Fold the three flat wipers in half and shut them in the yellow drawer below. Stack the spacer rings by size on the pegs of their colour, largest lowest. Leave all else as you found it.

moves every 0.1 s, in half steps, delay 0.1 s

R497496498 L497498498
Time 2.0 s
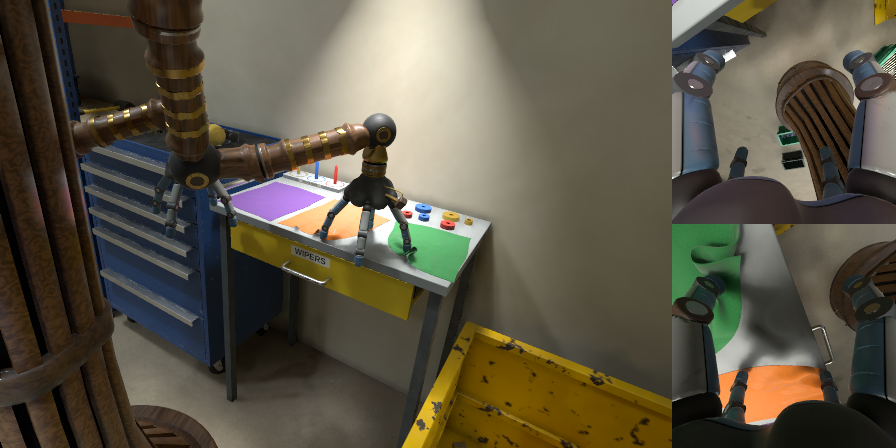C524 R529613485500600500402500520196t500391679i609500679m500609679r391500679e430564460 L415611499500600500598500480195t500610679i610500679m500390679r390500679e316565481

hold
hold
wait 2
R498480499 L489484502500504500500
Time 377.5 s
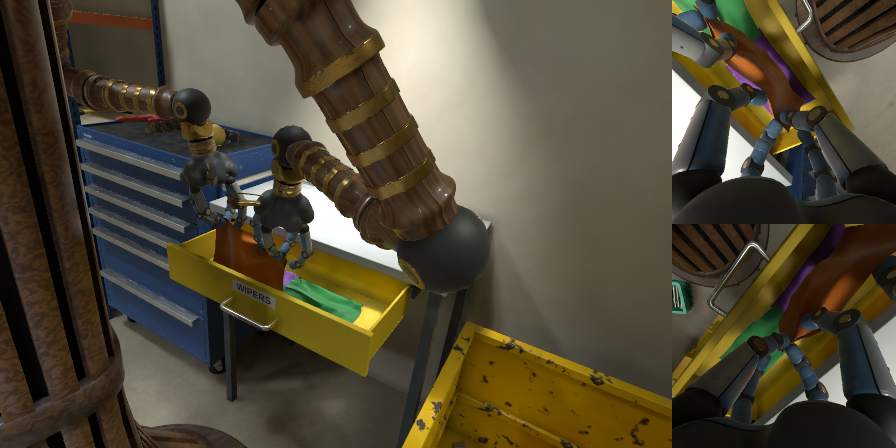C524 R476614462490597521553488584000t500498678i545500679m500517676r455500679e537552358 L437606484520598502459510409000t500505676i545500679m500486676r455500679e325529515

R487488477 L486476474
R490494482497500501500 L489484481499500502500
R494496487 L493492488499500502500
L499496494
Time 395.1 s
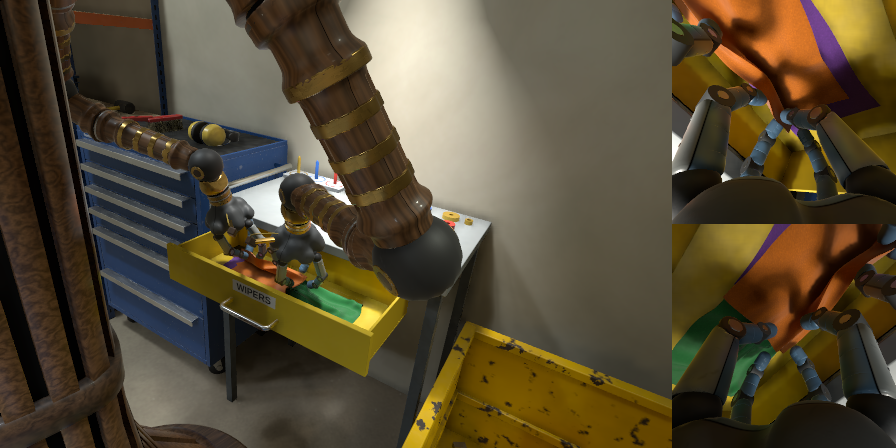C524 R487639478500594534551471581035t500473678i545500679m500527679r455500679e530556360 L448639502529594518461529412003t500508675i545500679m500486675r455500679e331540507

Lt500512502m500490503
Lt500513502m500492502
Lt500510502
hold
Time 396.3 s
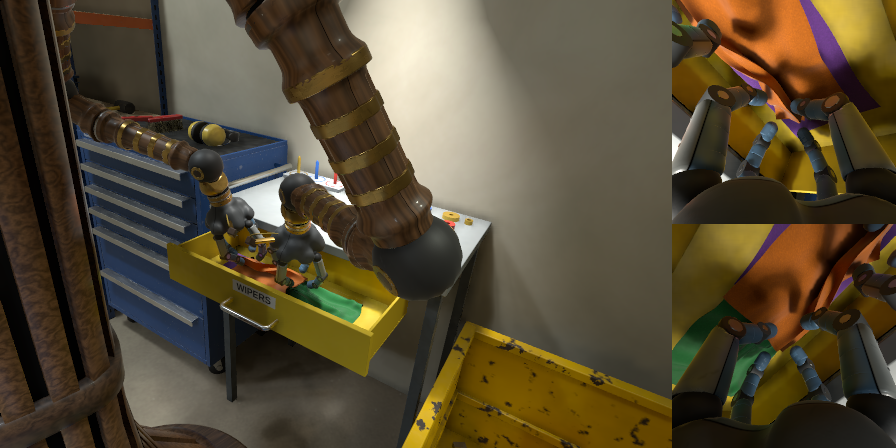C524 R487639478500594534551471581034t500473678i545500679m500527679r455500679e530556360 L448639502529594518461529412034t500527679i545500679m500473678r455500679e331540507

L501504496
hold
hold
hold
Lt500489499m500506500
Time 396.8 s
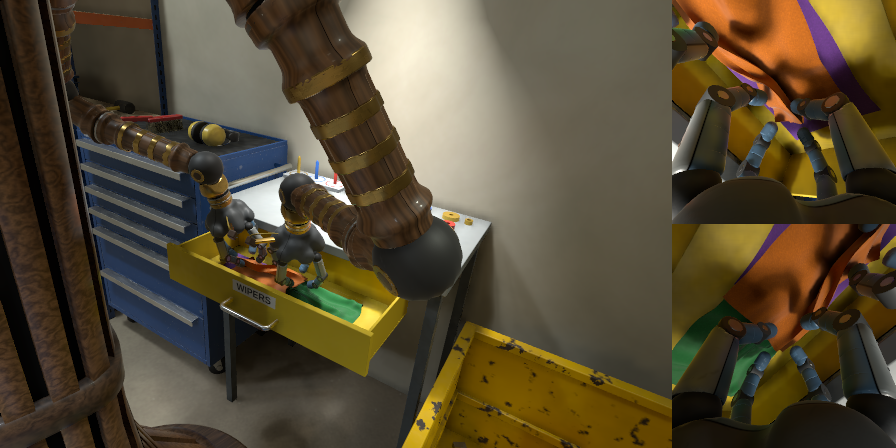C524 R487639478500594534551471581034t500473678i545500679m500527679r455500679e530556360 L449640502529594518461529412034t500527679i545500679m500473678r455500679e331541506

hold
Lt500489499m500506500
Lt500487496m500508498
Lt500486495m500509498
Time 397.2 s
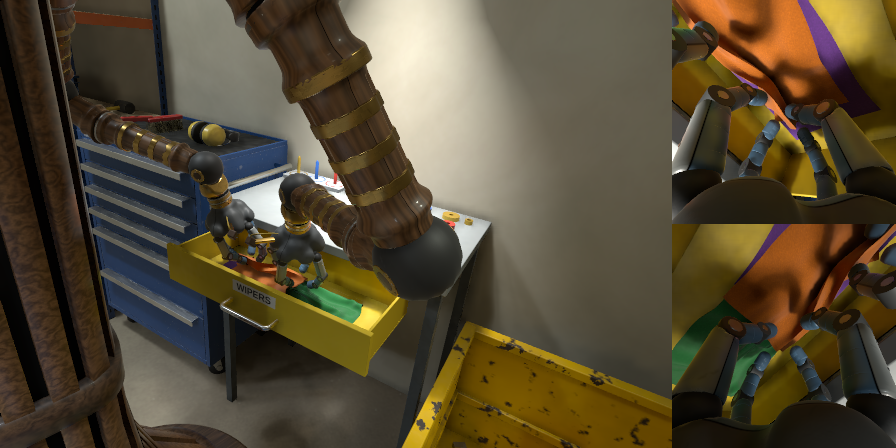C524 R487639478500594534551471581034t500473678i545500679m500527679r455500679e530556360 L449640502529594518461529412016t500515678i545500679m500479679r455500679e331541506

Lt500485493m500509497
Lm500510496
Lm500510495
hold
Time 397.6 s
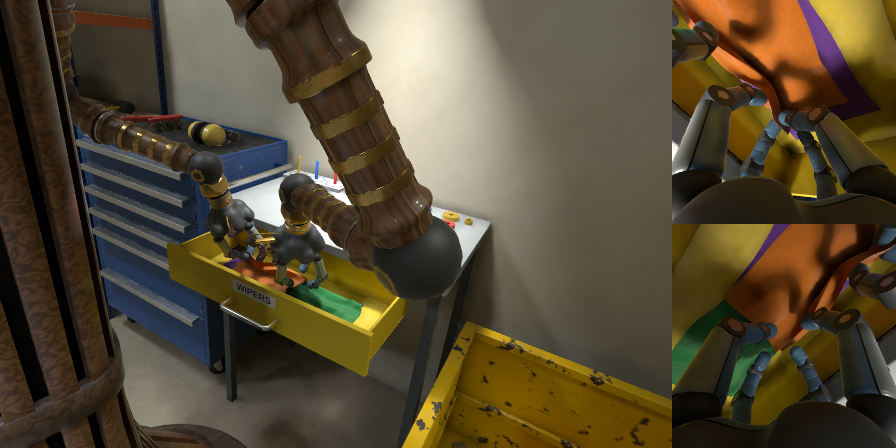C524 R487639478500594534551471581034t500473678i545500679m500527679r455500679e530556360 L448640502529594518461529412000t500504674i545500679m500484678r455500679e331541506

Lm500511495
Lt500492494m500511495
Lt500492495
Lm500511495
L501500498501500498500m500512494
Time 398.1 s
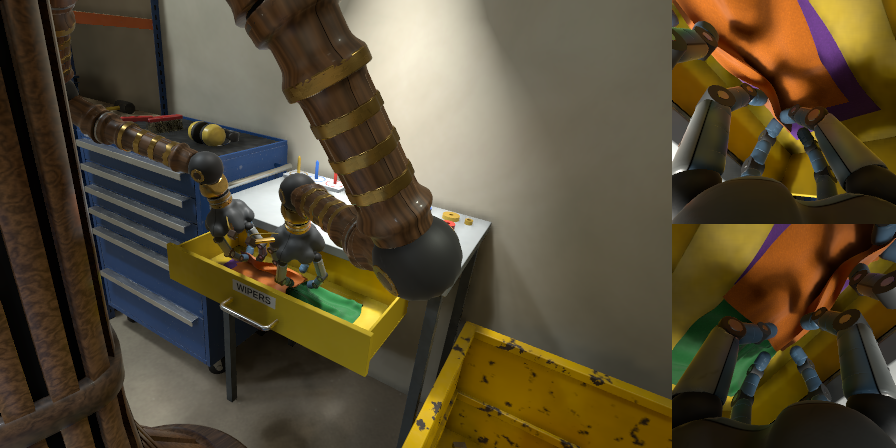C524 R487639478500594534551471581034t500473678i545500679m500527679r455500679e530556360 L448640502529594518461529412000t500505676i545500679m500486677r455500679e331541506

L501498498504500498500t500491494
L502498501507500497500t500492495e505490518
L503496502509500494500e523472553
L505496503508502496500e527468561
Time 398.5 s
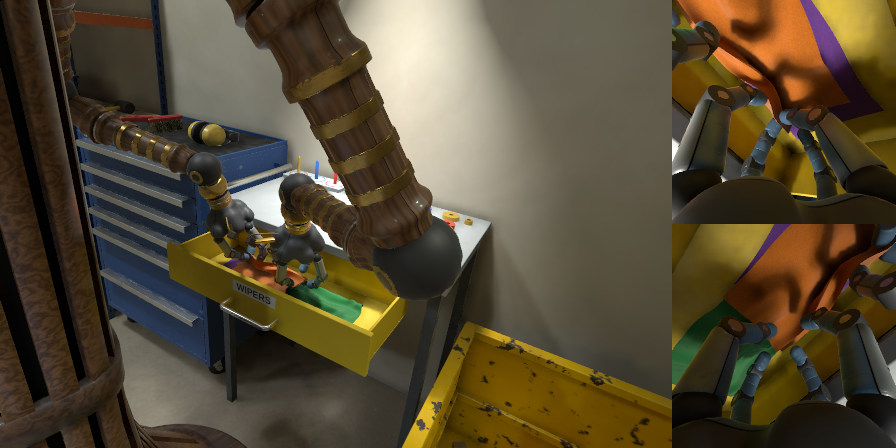C524 R487639478500594534551471581034t500473678i545500679m500527679r455500679e530556360 L449640502531593521462532413000t500505676i545500679m500485678r455500679e331540507

L503496502504502498500t500492494
L503498499501500498500
Lt500491494e483518465
L501498498501500498500m500513493e477526451
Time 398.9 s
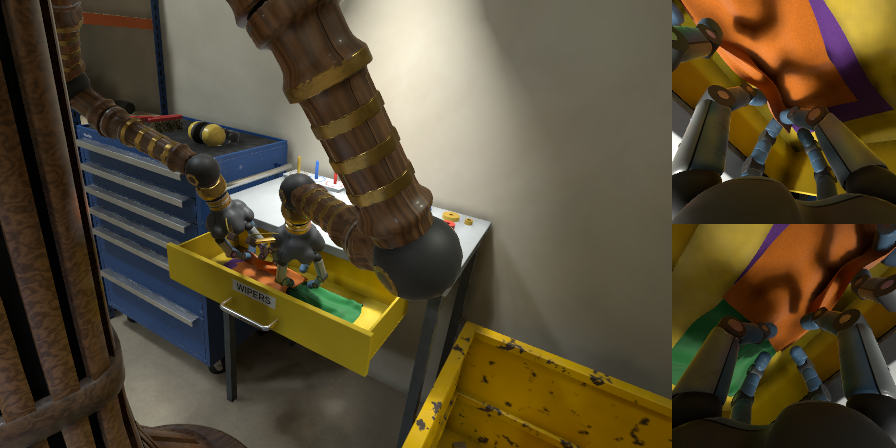C524 R487639478500594534551471581034t500473678i545500679m500527679r455500679e530557360 L450640503533591524462536415000t500505676i545500679m500486678r455500679e334536514

L503496499e488518471
L502496501503500499500t500492495
L503498502
L504498501501500498500
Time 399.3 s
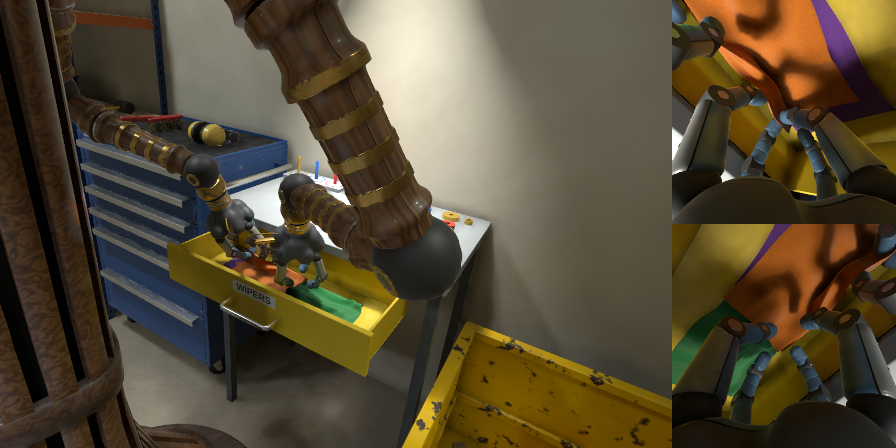C524 R487639478500594534551471581034t500473678i545500679m500527679r455500679e530557360 L450639503534591525462537415000t500505676i545500679m500486678r455500679e331540508

L503498499
L502496501503500499500t500492494
hold
L503498499501500498500
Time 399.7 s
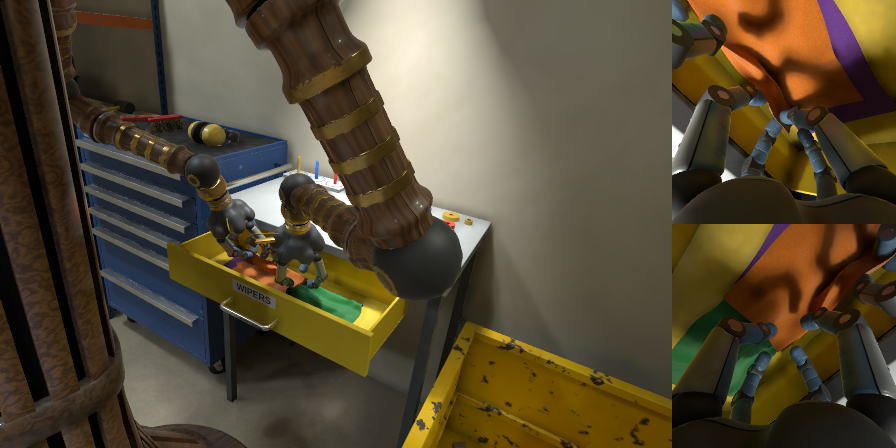C524 R487639478500594534551471581034t500473678i545500679m500527679r455500679e530557360 L451639504534590525463538415000t500505676i545500679m500486678r455500679e331540507

L503498499501500498500
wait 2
Lt500492495
Lt500500499m500503498
Lt500508503m500494501
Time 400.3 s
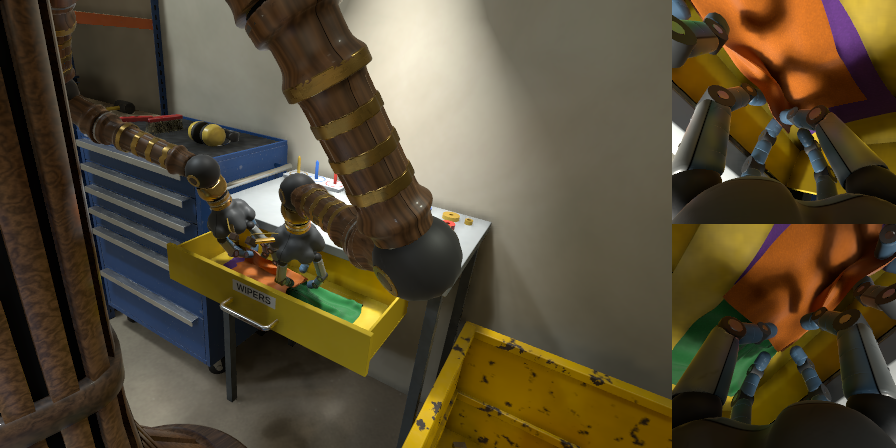C524 R487639478500594534551471581034t500473678i545500679m500527679r455500679e530557360 L451639504535590526463539416000t500505675i545500679m500486678r455500679e331540507

hold
Lt500505501m500494500
Lt500502500m500494500
Lt500502501m500494500
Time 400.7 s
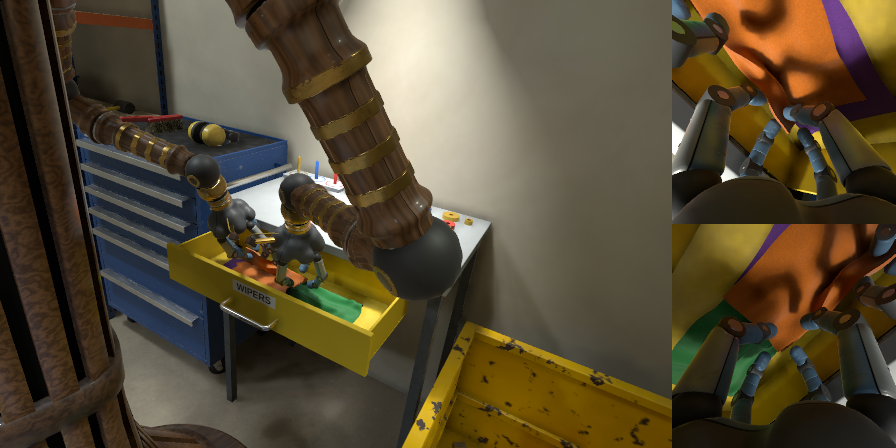C524 R487639478500594534551471581034t500473678i545500679m500527679r455500679e530557360 L451639504535590526463539416012t500512677i545500679m500480678r455500679e331540507

hold
hold
hold
hold
R499488497
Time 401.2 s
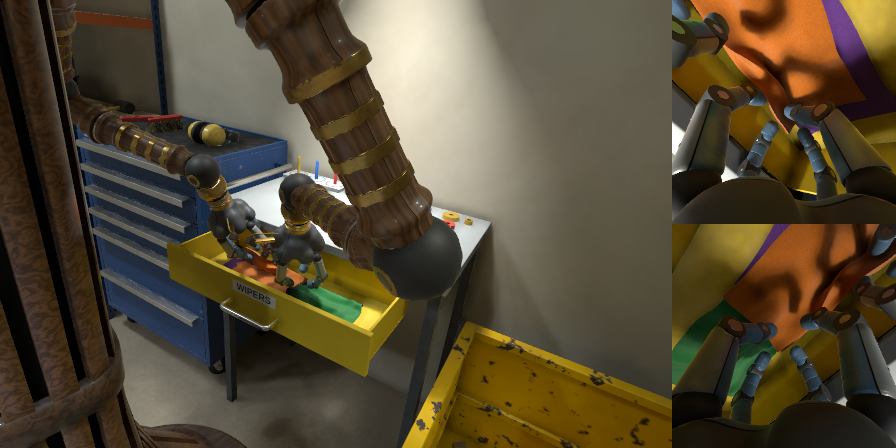C524 R487639478500594534551471581034t500473678i545500679m500527679r455500679e530557360 L451639504535590526463539416020t500514679i545500679m500475679r455500679e331540507

R499474494
R500462488498502499500
R500452486497502498500e514490504
R502448482495502497500
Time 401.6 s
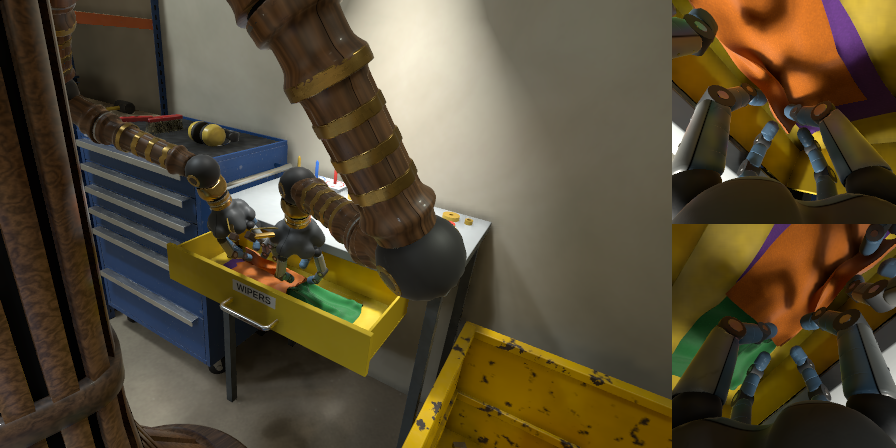C524 R487634477500594534551471581035t500473678i545500679m500527679r455500679e531556360 L451639504535590526463539416020t500514679i545500679m500475679r455500679e331540507

R503450481493502496500
R504450479492502495500
R507450478492502495500
R513452477494502494500
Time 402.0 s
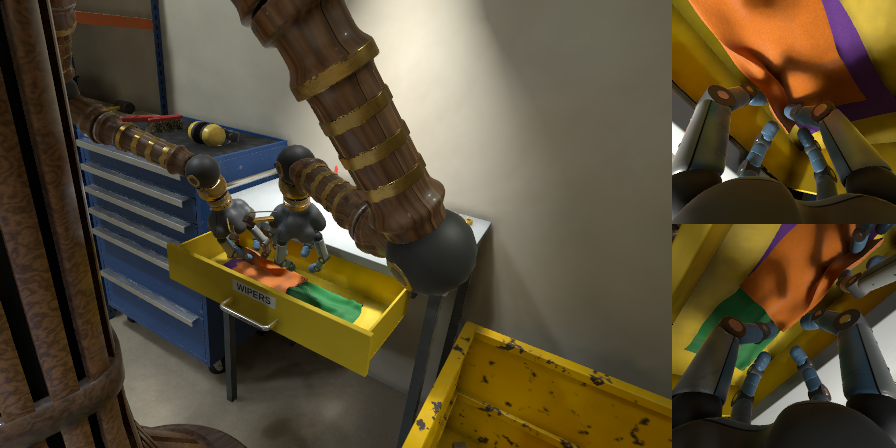C524 R488623473503595530552473581035t500473678i545500679m500527679r455500679e534554360 L451639504535590526463539416020t500514679i545500679m500475679r455500679e331540507

R515456477496502495500
R520456477496502495500
R520456477494502494500
R515464481496502495500
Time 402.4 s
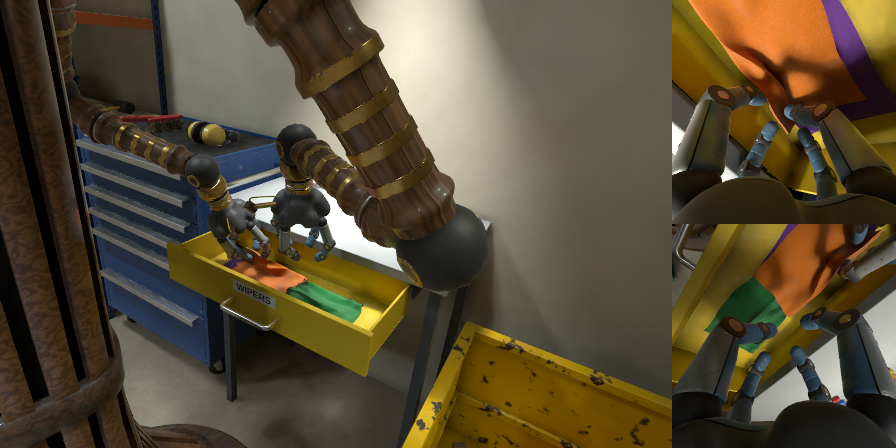C524 R491613468508596526552474581035t500473678i545500679m500527679r455500679e537551359 L451639504535590526463539416020t500514679i545500679m500475679r455500679e331540507

R510476485498502496500
R505488492
R502496497
hold
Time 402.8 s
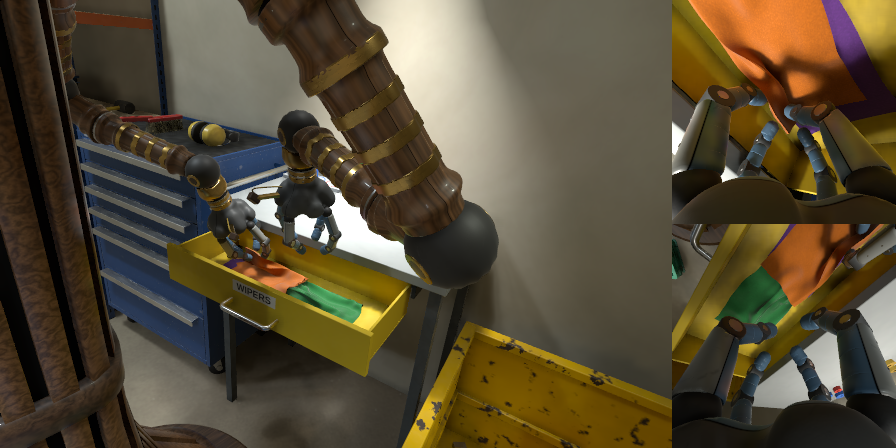C524 R494607465510596524552474581035t500473678i545500679m500527679r455500679e539550359 L451639504535590526463539416020t500514679i545500679m500475679r455500679e331540507

hold
Lt500483492i512500501m500507500
Li515500503
Lt500487493i515500502m500508499
Li515500502m500510496
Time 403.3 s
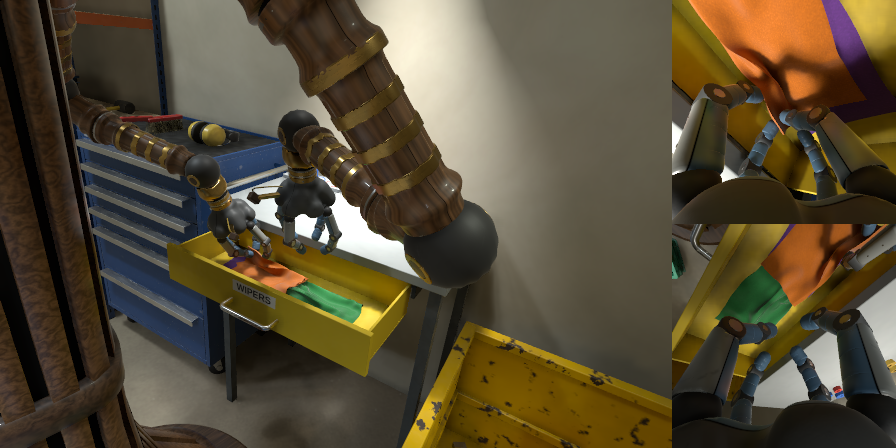C524 R494607465510596524552474581035t500473678i545500679m500527679r455500679e539550359 L451639504535590526463539416002t500501673i554500681m500479679r455500679e331540507

Li515500501m500511495
Li515500500m500511495
Lt500495496i515500500m500511495
Lt500495496i515500499m500511495
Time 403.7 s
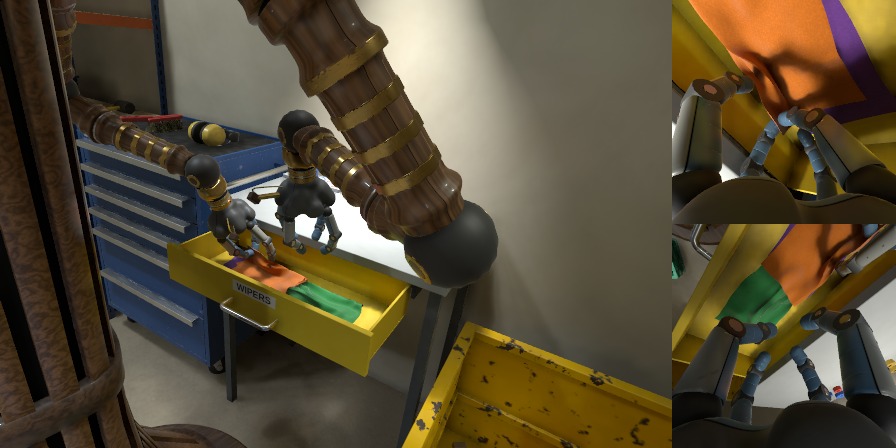C524 R494607465510596524552474581035t500473678i545500679m500527679r455500679e539550359 L451639504535590526463539416000t500502673i572500682m500483678r455500679e331540507

Li515500498
Li515500498m500511494
Li515500497m500512494
Li515500496
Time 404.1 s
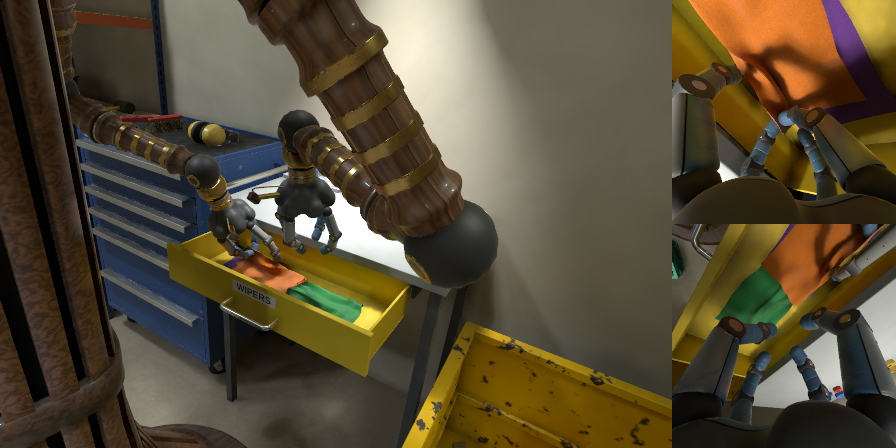C524 R494607465510596524552474581035t500473678i545500679m500527679r455500679e539550359 L451639504535590526463539416000t500502673i590500681m500484678r455500679e331540507

Li515500496
Li515500495
L503500499i515500494 B499500500
L504500501i514500494m500512494 B497500501
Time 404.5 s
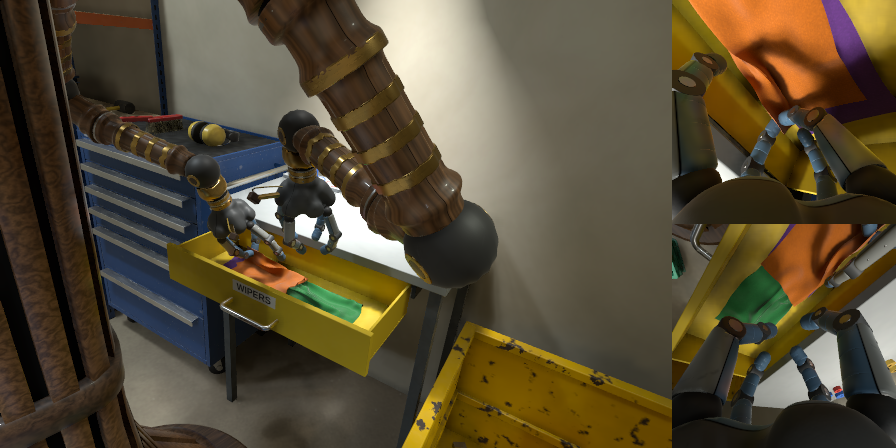C524 R494607465510596524552474581035t500473678i545500679m500527679r455500679e539550359 L451639504535590526463539416000t500503674i609500676m500484678r455500679e331540507

L507498504t500493495i514500493 B496499502
L508498505i514500493 B494499503
L512498508500502500500i513500492 B493499503
L515498510i510500494 B491498503
